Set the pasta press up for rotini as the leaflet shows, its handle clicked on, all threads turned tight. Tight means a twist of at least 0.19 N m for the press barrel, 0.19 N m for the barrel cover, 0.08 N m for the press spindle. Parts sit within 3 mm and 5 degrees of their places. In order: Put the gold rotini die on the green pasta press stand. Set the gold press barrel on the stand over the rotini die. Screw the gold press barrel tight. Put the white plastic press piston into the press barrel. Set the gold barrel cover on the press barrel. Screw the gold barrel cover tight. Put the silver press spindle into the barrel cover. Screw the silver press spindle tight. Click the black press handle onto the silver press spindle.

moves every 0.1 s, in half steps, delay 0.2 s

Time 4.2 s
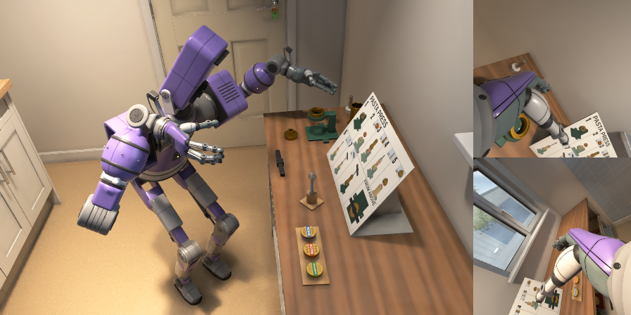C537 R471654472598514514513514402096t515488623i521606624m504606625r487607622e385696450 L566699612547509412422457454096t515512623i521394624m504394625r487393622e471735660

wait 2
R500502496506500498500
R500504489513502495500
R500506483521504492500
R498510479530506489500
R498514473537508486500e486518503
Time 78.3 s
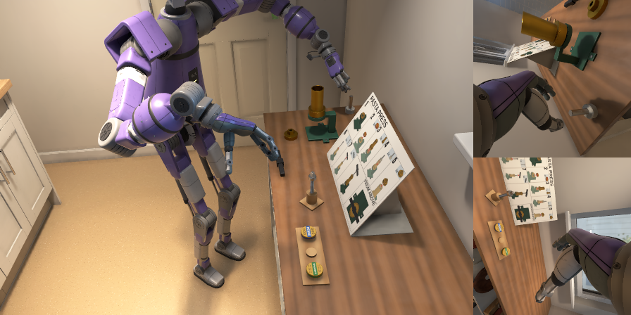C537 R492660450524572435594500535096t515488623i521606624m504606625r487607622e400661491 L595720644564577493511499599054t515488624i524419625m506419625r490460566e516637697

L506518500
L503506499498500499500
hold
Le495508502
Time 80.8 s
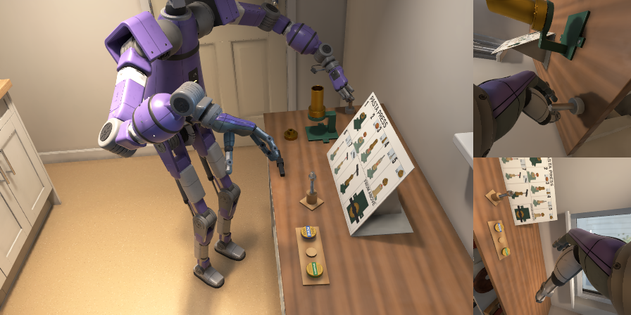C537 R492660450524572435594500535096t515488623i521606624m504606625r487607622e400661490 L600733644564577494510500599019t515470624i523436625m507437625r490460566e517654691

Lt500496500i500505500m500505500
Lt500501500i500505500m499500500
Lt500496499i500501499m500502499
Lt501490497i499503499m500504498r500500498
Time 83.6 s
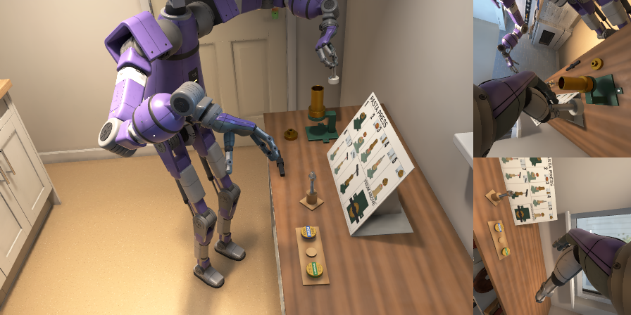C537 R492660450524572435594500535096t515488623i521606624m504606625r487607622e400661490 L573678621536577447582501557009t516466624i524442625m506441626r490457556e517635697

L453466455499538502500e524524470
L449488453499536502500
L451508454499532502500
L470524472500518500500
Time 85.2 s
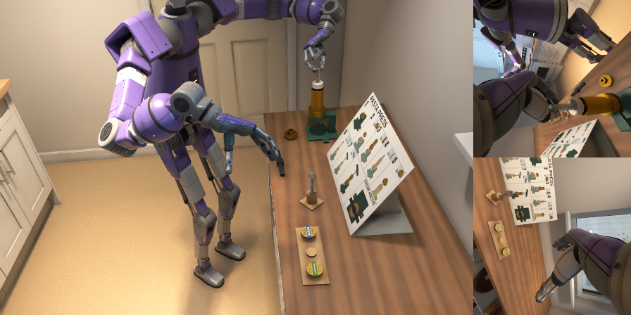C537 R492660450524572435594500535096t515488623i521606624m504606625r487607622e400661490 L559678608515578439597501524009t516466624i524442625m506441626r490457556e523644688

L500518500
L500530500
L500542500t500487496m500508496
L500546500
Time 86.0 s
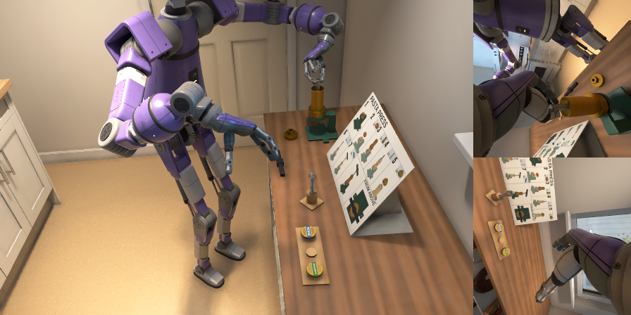C537 R492660450524572435594500535096t515488623i521606624m504606625r487607622e400661490 L559692608515579440597500524009t515466624i524442625m506442625r490457556e522649687

hold
hold
hold
E499502
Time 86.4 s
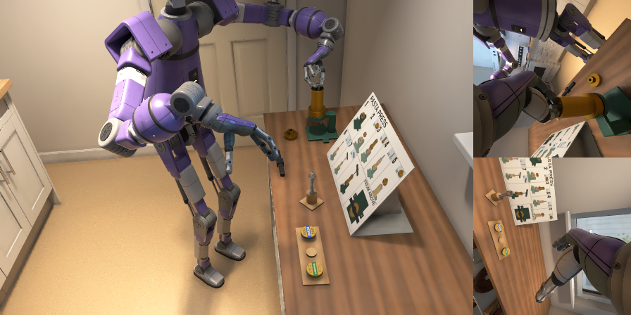C537 R492660450524572435594500535096t515488623i521606624m504606625r487607622e400661490 L559695608515578440597500524009t515466624i524442625m506442625r490457556e522650687

E484519
E460547
E436575
E425589
E433579
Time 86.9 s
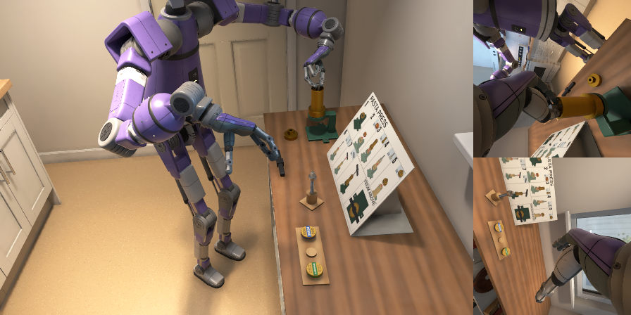C537 R492660450524572435594500535096t515488623i521606624m504606625r487607622e400661490 L559695608515579440597500524009t515466624i524442625m506442625r490457556e522650687

E457551
hold
hold
hold
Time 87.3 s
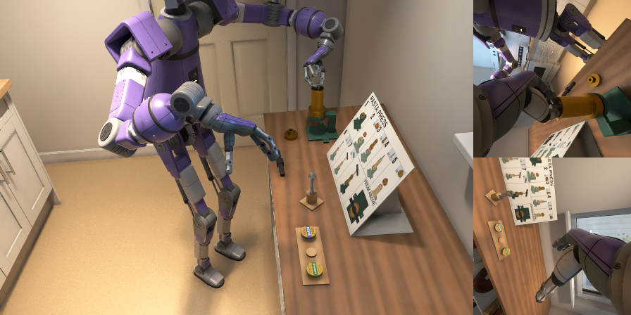C537 R492660450524572435594500535096t515488623i521606624m504606625r487607622e400661490 L559695608515579440597500524009t515466624i524442625m506442625r490457556e522650687

hold
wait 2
L500500500500498500500t500490497i499504499m500505498
Lt500497499i500501499m500502499
L498500500500498500500t500501500i500499500m500499500
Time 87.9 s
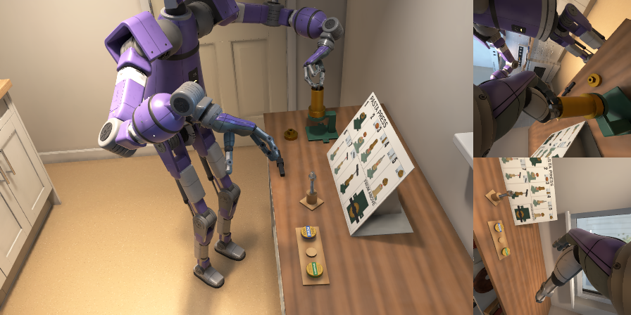C537 R492660450524572435594500535096t515488623i521606624m504606625r487607622e400661490 L559695608515579440597500525009t515466624i524442625m507441625r490457556e522650687

L498500500500498500500t500501500i500499500m500499500
L500498500500496500500t500502500i500498500m500498500
L500496500t500502500i500497500m500498500
L498482506t500506500i500493500m500493500r500501504
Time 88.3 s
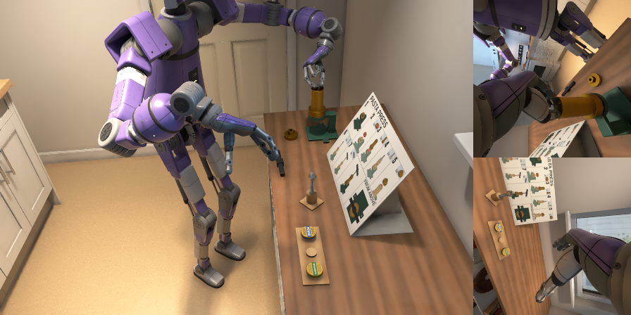C537 R492660450524572435594500535096t515488623i521606624m504606625r487607622e400661490 L559695608517579440596500527012t516468624i524441625m507440626r490457556e521650687

L494470512502498502500t500511500i500487501m500488500r500503506
L486476516504490504500t500515500i500484501m500484500r500502508
L478492518508480506500t500517500i500483500m500483500
L474512518512472508500t500518500i500483500m500483500r500500504
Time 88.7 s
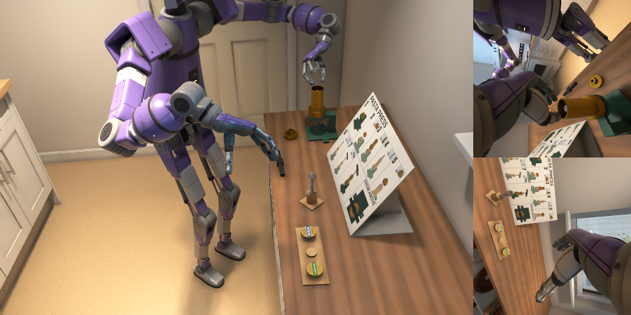C537 R492660450524572435594500535096t515488623i521606624m504606625r487607622e400661490 L557690610518580442595501531036t515478625i524428626m507428626r490460562e520645691

L474528516512470510500
L474536514512468510500
L474536512512468510500r500500501
L472534512512470510500
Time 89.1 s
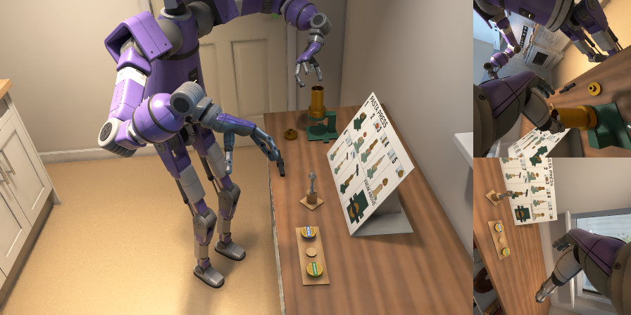C537 R492660450524572435594500535096t515488623i521606624m504606625r487607622e400661490 L551696614525587457584503554070t515496625i524411626m507411626r490460565e516636698

L474534512514470510500
L474536508512468510500
L476536504512468510500
L476536500512468512500
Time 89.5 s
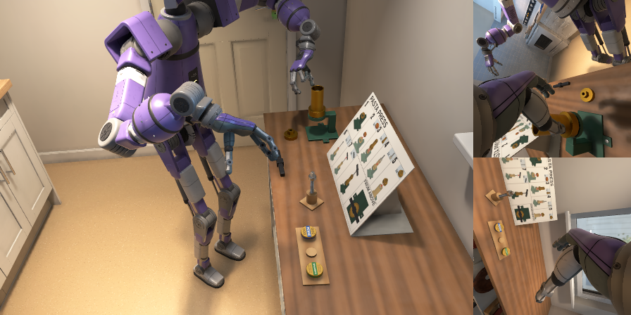C537 R492660450524572435594500535096t515488623i521606624m504606625r487607622e400661490 L546703617526592470571503571071t515497625i524411626m507411626r490460566e514629700

L480536496510468512500
L480536490508468514500
L482534484506470514500
L482536480506470516500
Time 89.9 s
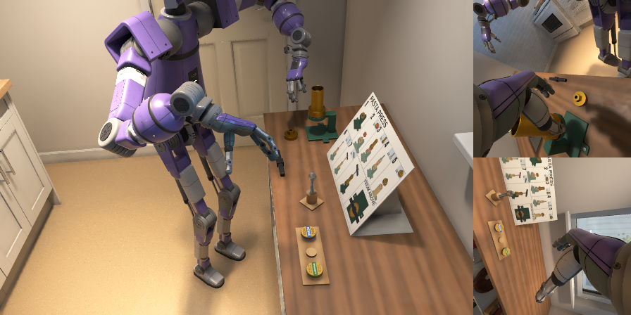C537 R492660450524572435594500535096t515488623i521606624m504606625r487607622e400661490 L541713616522596485548502588071t515497625i524411626m507411626r490460566e513631700

L482536476504468516500
L484536474504468516500
L486536472504468516500
L486536474506468516500
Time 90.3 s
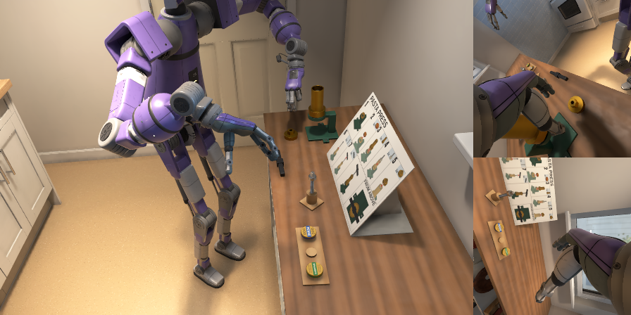C537 R492660450524572435594500535096t515488623i521606624m504606625r487607622e400661490 L537721611513599493526503596071t515497625i524411626m507411626r490460566e514640698

L484536474504468514500e504538484
L486538474504468514500
L486542476504472514500
L492542488502484508500
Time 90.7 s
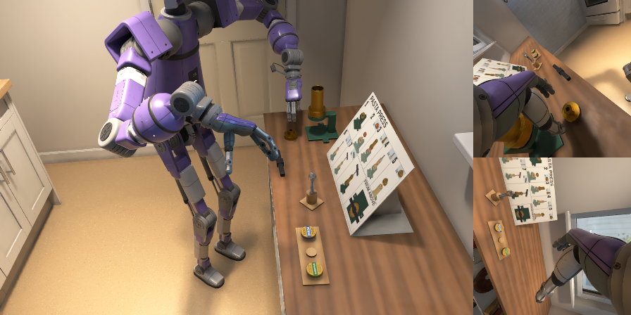C537 R492660450524572435594500535096t515488623i521606624m504606625r487607622e400661490 L533729606503600499502501600071t515497625i524411626m507411626r490460566e514649695

L498538496500494502500
L500524500
L500510502
hold
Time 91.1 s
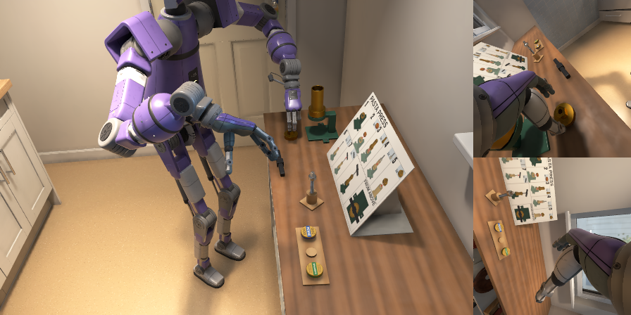C537 R492660450524572435594500535096t515488623i521606624m504606625r487607622e400661490 L532736605500600499497501600071t515497625i524411626m507411626r490460566e513656693

hold
hold
L500516498502500500500
L500534498
L500540498
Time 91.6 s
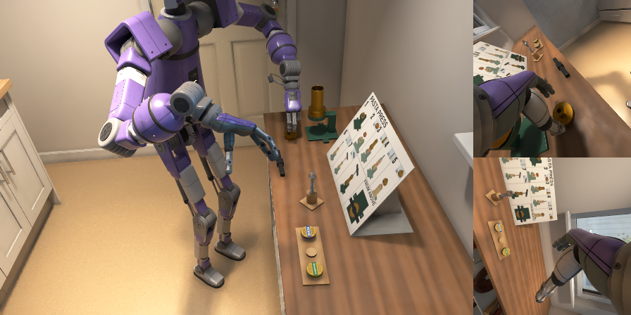C537 R492660450524572435594500535096t515488623i521606624m504606625r487607622e400661490 L532736605501600499497501600071t515497625i524411626m507411626r490460566e513657692

L500538500
L498536500
L500530500
L500518502
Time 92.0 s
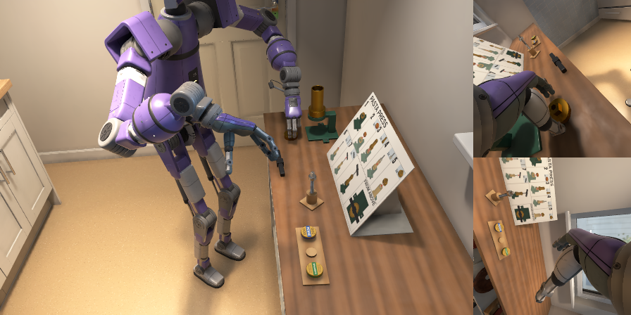C537 R492660450524572435594500535096t515488623i521606624m504606625r487607622e400661490 L532745605500600500497500600071t515497625i524411626m507411626r490460566e512662690

L500506500
hold
hold
Lt500498500m500503500
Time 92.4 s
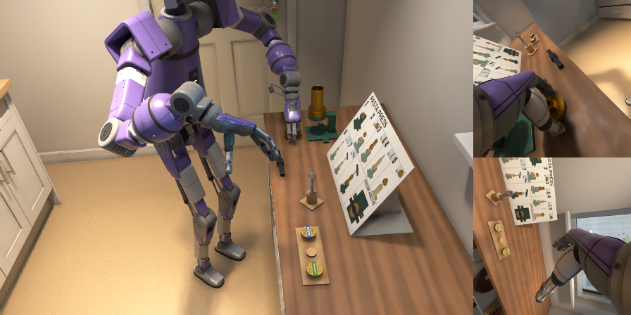C537 R492660450524572435594500535096t515488623i521606624m504606625r487607622e400661490 L532748605500600500497500600071t515497625i524411626m507411626r490460566e512664689

Lt500496500i500502500m500505500
Lt500496500
Lt500496500i500502500m500505500
Lt500496500i500503500m500505500
Lt500496500m500505500
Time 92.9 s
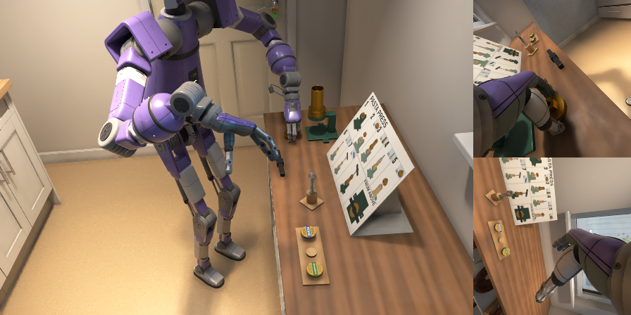C537 R492660450524572435594500535096t515488623i521606624m504606625r487607622e400661490 L532748605500600500497500600064t515493625i524413626m507415626r490460566e512664689

Lt500496500i500503500m500506500
Lt499496500i500503500m500500499
Lt499501500
Li500504500
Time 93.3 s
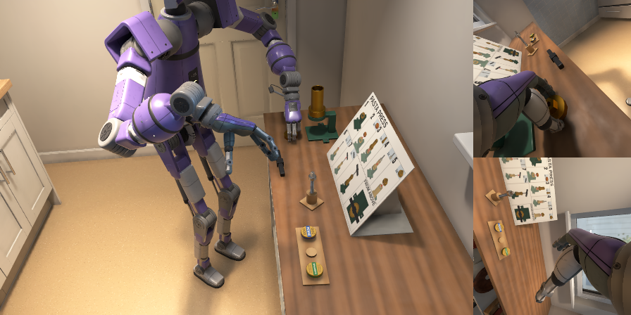C537 R492660450524572435594500535096t515488623i521606624m504606625r487607622e400661490 L532748605500600500497500600056t515489625i524416626m507420626r490460566e512664689

Lt500501500i500504500
Li500505500
Li500506500
Lt500494500i500503499m500502500
Lt501482498i499507498m500508499r500500497
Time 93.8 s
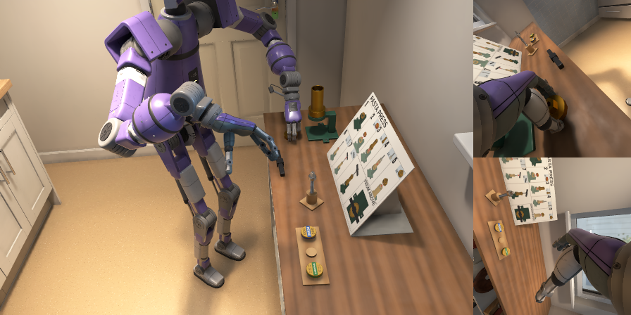C537 R492660450524572435594500535096t515488623i521606624m504606625r487607622e400661490 L532748605500600500497500600055t515490625i524421626m507419625r490460566e512664689

Lt502472495i499512498m499512498
Lt502471494i498514497m499512497r500500497
Lt502470494i498517497m499515497r500500497
Li498518497r500500497
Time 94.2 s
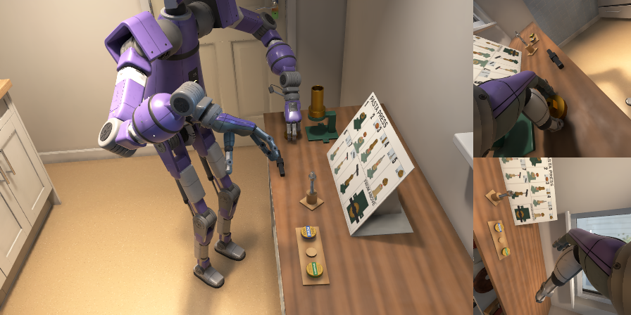C537 R492660450524572435594500535096t515488623i521606624m504606625r487607622e400661490 L532748605500600500497500600051t515487624i524422625m506421625r490460563e512664689

Lr500500497
Li499517497r500500497
L500496500
L500480500r500499498
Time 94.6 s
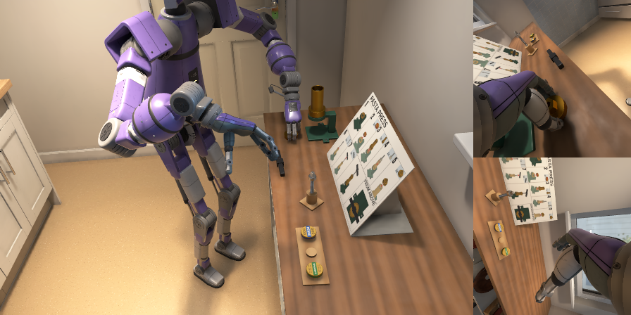C537 R492660450524572435594500535096t515488623i521606624m504606625r487607622e400661490 L532748605500600500497500600050t515487625i524423625m506422625r490460559e512664689

L500460500
L502438500500496502500
L506420500500490502500t502470493i498516497m500514496r500499498
L508406500500482500500
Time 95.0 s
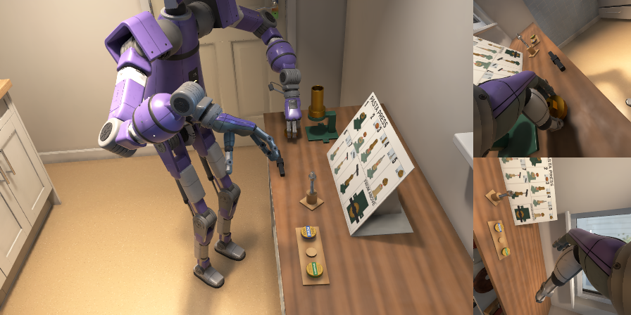C537 R492660450524572435594500535096t515488623i521606624m504606625r487607622e400661490 L532743605500600500497500600050t515487625i524423625m506422625r490459558e513659692

L510400500500474500500
L512398500500472500500
L512400502500472500500
L514396502500472500500
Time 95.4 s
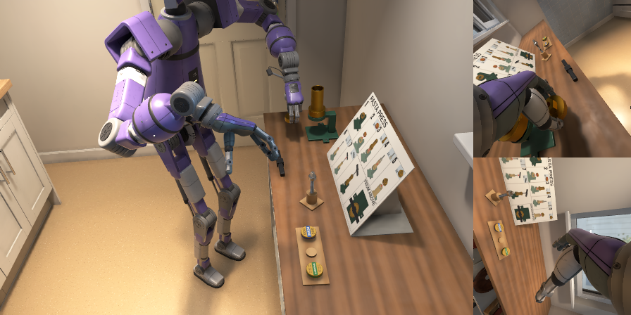C537 R492660450524572435594500535096t515488623i521606624m504606625r487607622e400661490 L534722605500600500482500598050t515487624i524423625m506422625r490458556e514646697

L514396500500470502500
L518400500500470502500
L528408502500470500500
L554432503500468500500
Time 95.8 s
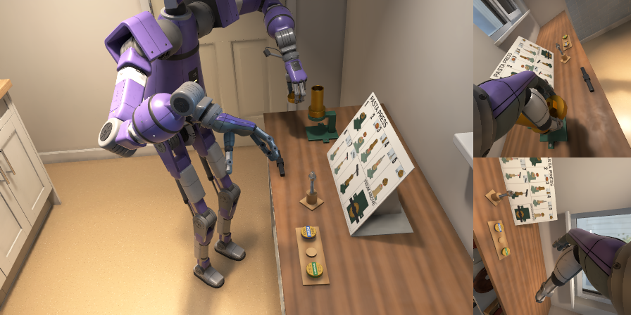C537 R492660450524572435594500535096t515488623i521606624m504606625r487607622e400661490 L537699605500600500460500592050t515487624i524423625m506422625r490458556e514632699

L578460503498468500500
L584488503498472500500
L576510503500478500500
L546524501502488500500
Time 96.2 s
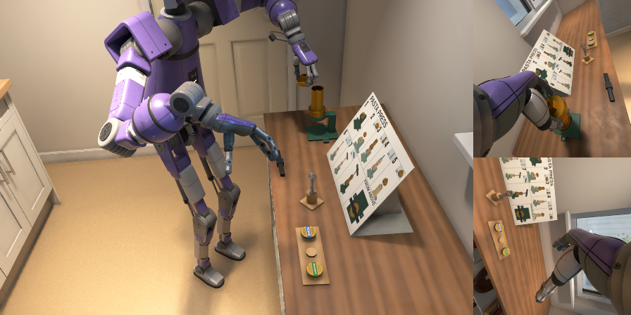C537 R492660450524572435594500535096t515488623i521606624m504606625r487607622e400661490 L553687606500600499438500578050t515487624i524423625m506422625r490458556e516636697

L516530502
L500522502500500498500
hold
hold
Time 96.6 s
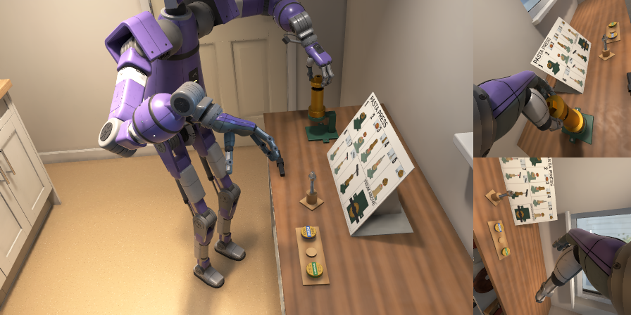C537 R492660450524572435594500535096t515488623i521606624m504606625r487607622e400661490 L559692606500600500434500575050t515487624i524423625m506422625r490458556e517641695

L500500498
hold
hold
hold
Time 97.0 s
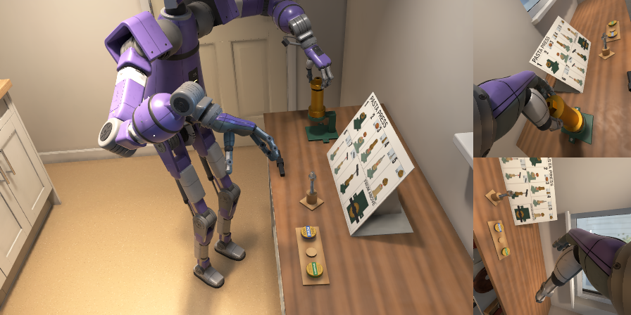C537 R492660450524572435594500535096t515488623i521606624m504606625r487607622e400661490 L559692606500600500434500575050t515487624i524423625m506422625r490458556e517641695

L504500496512500508500
L508502490522500516500
L506504488518500514500
L500506494510500506500
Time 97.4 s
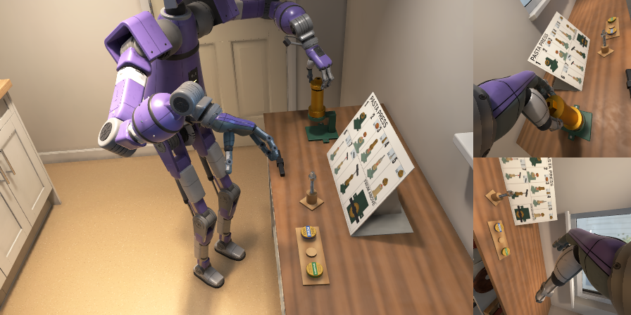C537 R492660450524572435594500535096t515488623i521606624m504606625r487607622e400661490 L559693605494600508434490575050t515487624i524423625m506422625r490458556e520648690

L500506500
L498506502
L498506502
L498502502
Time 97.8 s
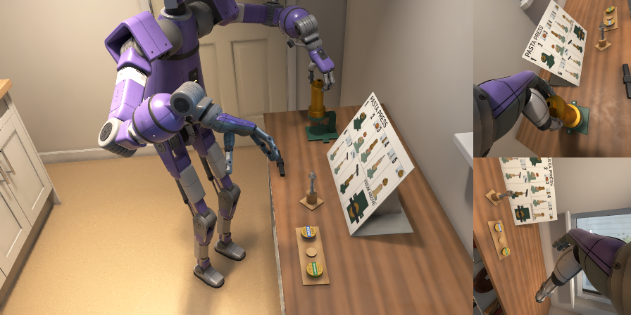C537 R492660450524572435594500535096t515488623i521606624m504606625r487607622e400661490 L559694605492599512434485574050t515487624i524423625m506422625r490458556e521651687

L496502506496500496500
L494502508490500492500
L494502506488500490500
L496502504488500490500
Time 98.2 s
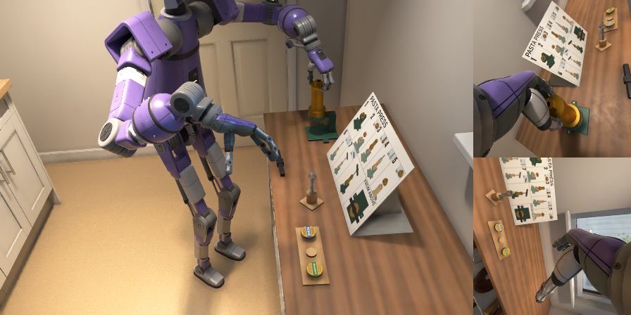C537 R492660449524572435594500535096t515488623i521606624m504606625r487607622e400661490 L559695606496600507434492575050t515487624i524422625m506421625r490458556e520648690

L496502502490500492500
hold
hold
L500500500500500500500
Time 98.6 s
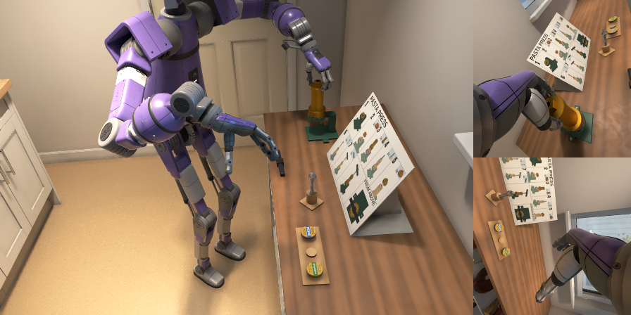C537 R492660450524572435594500535096t515488623i521606624m504606625r487607622e400661490 L559695606501600502434499575050t515487624i524422625m506421625r490458556e517644694

hold
L498500500
L498500500500502500500t501472494m501514496r500499500
L500500500500514500500t501474495i498515497
L498502500500530500500t501475496i498514498m500513497
L498502502500554500500t501476496m500512497
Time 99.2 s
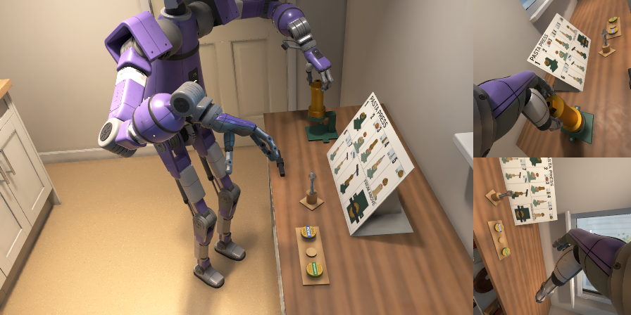C537 R492660450524572435594500535096t515488623i521606624m504606625r487607622e400661490 L559695606501600501435500576050t514487624i524422625m507421625r490457556e517643695

L498502502500574502500t502476496i499513498
L498502502500586502500t502475496i499514498
L498502502500594500500t503472494i498515497m500514496
L498502502500600500500t503470494i498516497m499515496
